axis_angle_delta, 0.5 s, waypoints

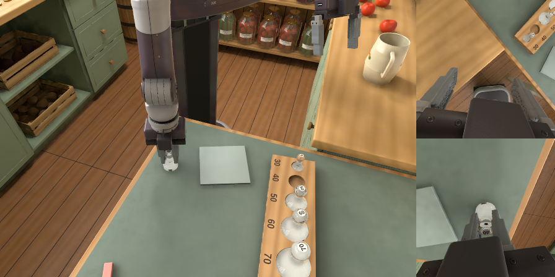R 360 -380 39, 0 0 -100, -54 -84 0, 23. L 439 88 247, 41 -11 -91, -26 -97 0, 94. Camera 844 -586 657, -57 39 -73, 56 83 0

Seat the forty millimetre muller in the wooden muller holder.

right position: 3.9 3.8 2.2; rotation: 0.00 0.01 1.00 8.3; gripper: 0.0
left position: 0.0 0.0 0.0
